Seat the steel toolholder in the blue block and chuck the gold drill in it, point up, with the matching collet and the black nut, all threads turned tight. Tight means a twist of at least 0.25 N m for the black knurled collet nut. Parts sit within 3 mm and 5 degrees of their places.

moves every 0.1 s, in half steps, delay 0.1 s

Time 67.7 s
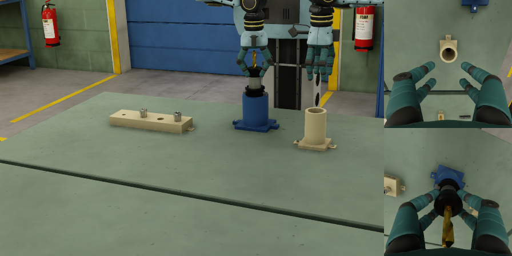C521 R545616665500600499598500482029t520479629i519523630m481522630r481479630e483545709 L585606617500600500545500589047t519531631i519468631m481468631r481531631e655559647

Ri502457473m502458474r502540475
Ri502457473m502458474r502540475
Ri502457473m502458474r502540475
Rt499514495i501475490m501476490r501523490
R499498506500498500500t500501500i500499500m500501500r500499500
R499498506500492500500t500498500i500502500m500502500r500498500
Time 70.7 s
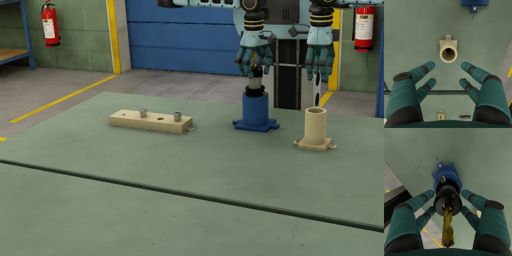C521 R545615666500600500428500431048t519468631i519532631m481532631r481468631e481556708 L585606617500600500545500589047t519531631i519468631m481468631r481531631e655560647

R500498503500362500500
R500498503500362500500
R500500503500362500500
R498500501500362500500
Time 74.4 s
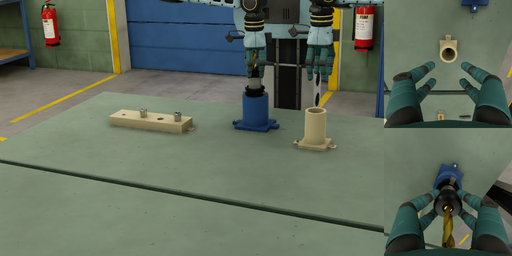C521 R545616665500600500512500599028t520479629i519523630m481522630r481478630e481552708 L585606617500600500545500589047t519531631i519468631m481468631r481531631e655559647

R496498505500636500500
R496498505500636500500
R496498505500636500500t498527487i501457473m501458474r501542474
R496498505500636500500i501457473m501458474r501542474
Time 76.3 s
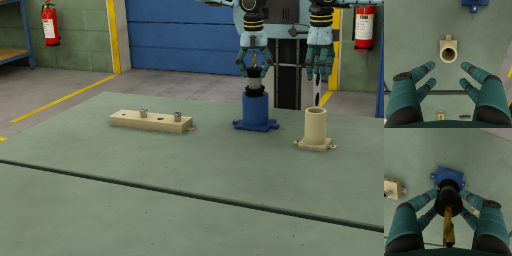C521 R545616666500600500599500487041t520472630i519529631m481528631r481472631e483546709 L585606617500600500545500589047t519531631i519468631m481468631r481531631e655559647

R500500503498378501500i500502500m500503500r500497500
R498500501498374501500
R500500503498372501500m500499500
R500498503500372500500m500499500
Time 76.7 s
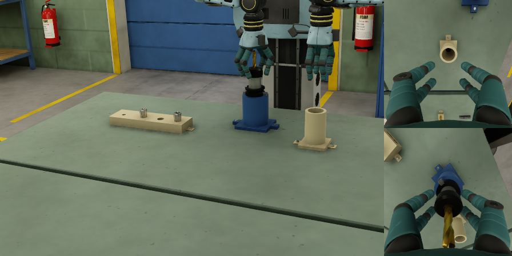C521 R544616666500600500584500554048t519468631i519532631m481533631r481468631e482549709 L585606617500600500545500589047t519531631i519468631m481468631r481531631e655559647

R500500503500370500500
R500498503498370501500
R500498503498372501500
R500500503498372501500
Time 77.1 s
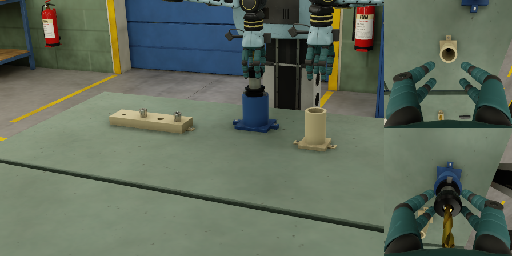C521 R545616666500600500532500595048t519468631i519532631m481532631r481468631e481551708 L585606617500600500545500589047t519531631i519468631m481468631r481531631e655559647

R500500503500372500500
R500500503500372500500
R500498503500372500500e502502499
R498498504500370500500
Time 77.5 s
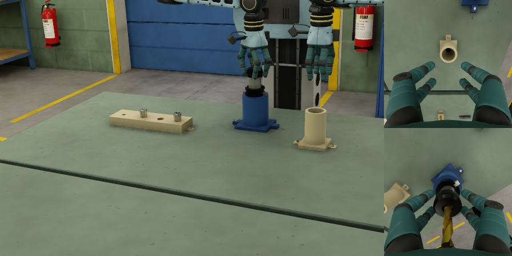C521 R545616666500600500449500586048t519468631i519532631m481532631r481468631e481553708 L585606617500600500545500589047t519531631i519468631m481468631r481531631e655559647

R498498504498370501500
R500500503500372500500
R500500503500372500500
R500498503500372500500
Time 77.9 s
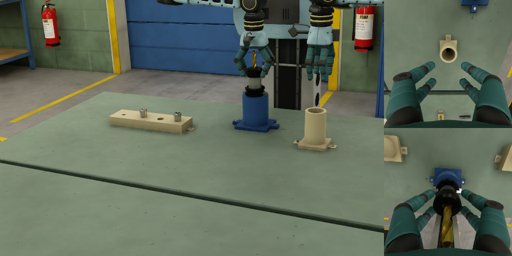C521 R545616666500600500404500527048t519468631i519532631m481532631r481468631e481554708 L585606617500600500545500589047t519531631i519468631m481468631r481531631e655560647

R500498503499372498500
R500498503499394498500
R498500504500434500500
hold
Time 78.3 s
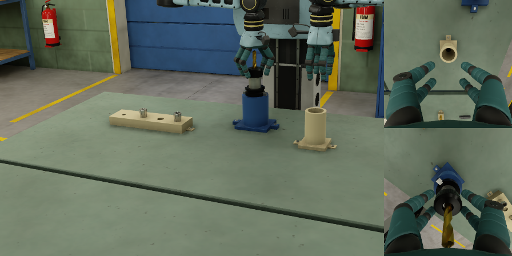C521 R545615666500600500409500460048t519468631i519532631m481532631r481468631e481556708 L585606617500600500545500589047t519531631i519468631m481468631r481531631e655560647

hold
hold
hold
Rt500506500i500494500m500494500r500506500
R498498501499506498500t500512500i500488500m500488500r500512500
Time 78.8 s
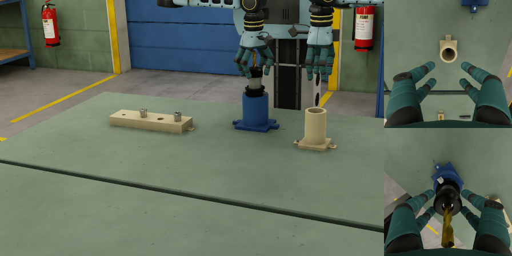C521 R545616666500600500412500453048t519468631i519532631m481532631r481468631e481556708 L585606617500600500545500589047t519531631i519468631m481468631r481531631e655560647

R498498501499520498500t500512500i500488500m500488500
R500500503500540500500t500501499i500497499m500497499r500503499
R500500503500572500500t499507497i500487496m500489496r500512496
R498500501500600500500t499513495i500478492m500481493r500520493
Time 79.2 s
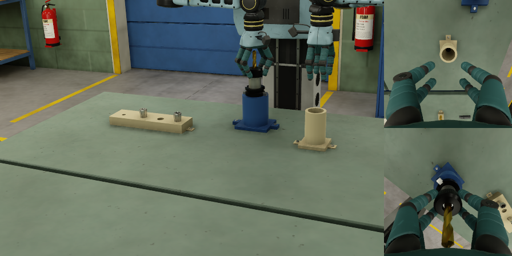C521 R545616666500600500406500467035t519474631i519526631m481524631r481475631e481556708 L585606617500600500545500589047t519531631i519468631m481468631r481531631e655560647

R498498501500618500500i500480493
R498498504500624500500t500515495i500478491m500480492r500522492
R498498501500628500500t500517494i500475490m500477491r500525490e504484499
R497498502500628500500t500519493i500472488m500475489r500528488
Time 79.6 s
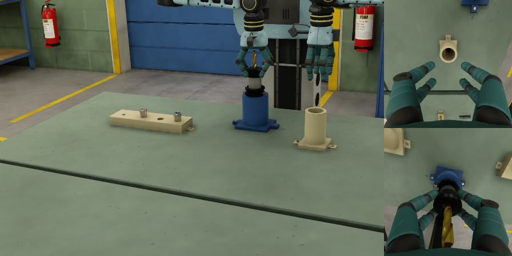C521 R545616666500600500406500533032t519476630i519523630m481522630r481476630e481555708 L585606617500600500545500589047t519531631i519468631m481468631r481531631e655560647

R497498502500628500500
R497498502500628500500
R497498502500628500500
R497498502500628500500
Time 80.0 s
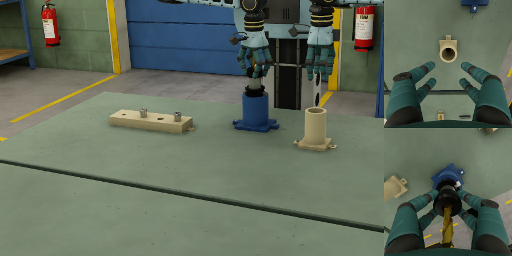C521 R545616666500600500446500584031t519476630i519523630m481522630r481477630e481553708 L586606617500600500545500589047t519531631i519468631m481468631r481531631e655559647

R497498502500628500500
R497498502500626500500
R497498502500614500500
R495498504500598500500
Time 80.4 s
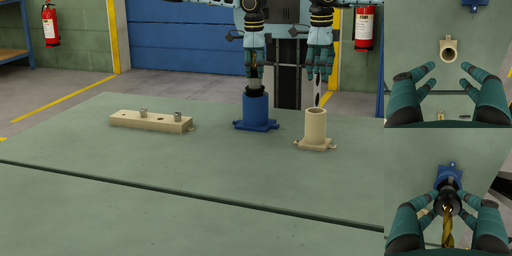C521 R545616666500600500527500596031t519477630i519523630m481522630r481477630e481551708 L585606617500600500545500589047t519531631i519468631m481468631r481531631e655559647

R495498504500576500500
R495498504500558500500
R496498505500536500500
hold
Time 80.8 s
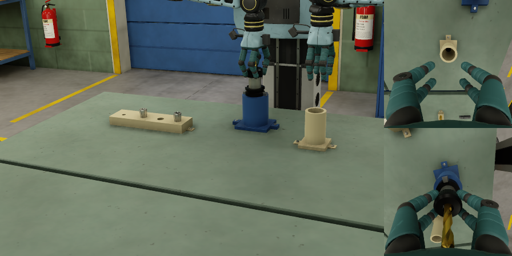C521 R545616665500600500564500577030t519477630i519523630m481523630r481478630e481550708 L585606617500600500545500589047t519531631i519468631m481468631r481531631e655559647

hold
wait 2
R496498505500506500500t500509498i500486496m500486496r500514496
Rt500501500i500501500m500501500r500501500
Rt500498500i500502500m500502500r500498500
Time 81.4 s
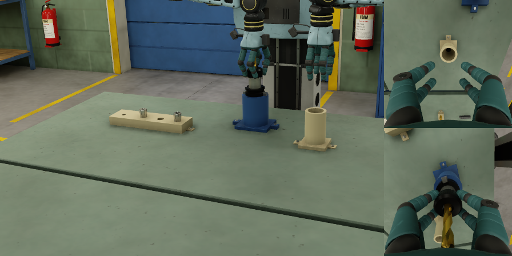C521 R545616665500600500567500574031t519476630i519523630m481523630r481478630e481550708 L585606617500600500545500589047t519531631i519468631m481468631r481531631e655559647

R498496504t500496500i500504500m500503500r500496500
R498478504t500489500i500511500m500509500r500489500
R500454503t500485501i500518500m500516500r500483500
R500418503500502500500t500488501i500513500m500514500
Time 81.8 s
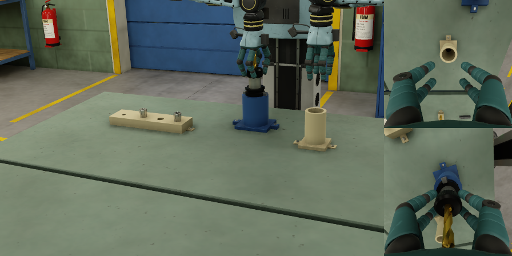C521 R544615666500600500569500573040t519471630i519528631m481528630r481472631e481550709 L585606617500600500545500589047t519531631i519468631m481468631r481531631e655559647

R500392503m500508500r500492500
R500376503i500502500r500498500
R501378504
R501396504
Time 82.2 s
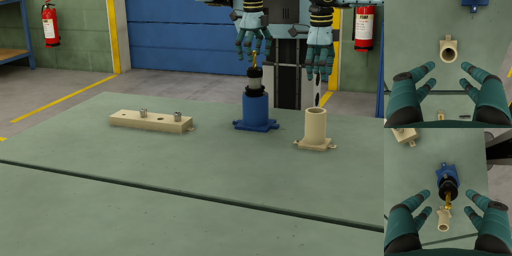C521 R544599666500600499569500572064t519460631i519540631m481541631r481459631e482543710 L585606617500600500545500589047t519531631i519468631m481468631r481531631e655559647

R499422506
R498454504
hold
hold
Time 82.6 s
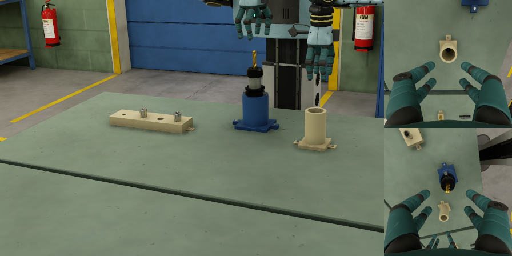C521 R545584666500600500569500572065t519460631i519540631m481541631r481459631e483537712 L585606617500600500545500589047t519531631i519468631m481468631r481531631e655559647

R500498503
hold
hold
hold
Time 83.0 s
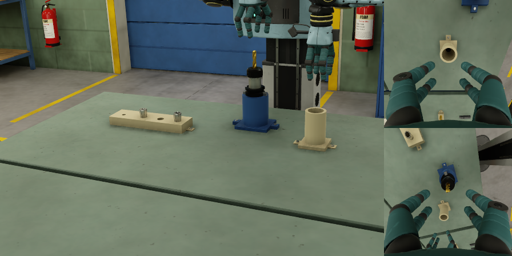C521 R544583666500600500569500572065t519460631i519540631m481541631r481459631e483537712 L585606617500600500545500589047t519531631i519468631m481468631r481531631e655559647

hold
hold
hold
hold
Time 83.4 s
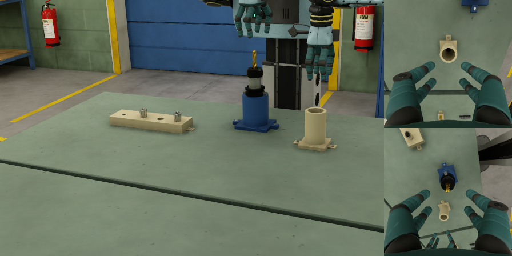C521 R545583666500600500569500572065t519460631i519540631m481541631r481459631e483537712 L585606617500600500545500589047t519531631i519468631m481468631r481531631e655559647

done
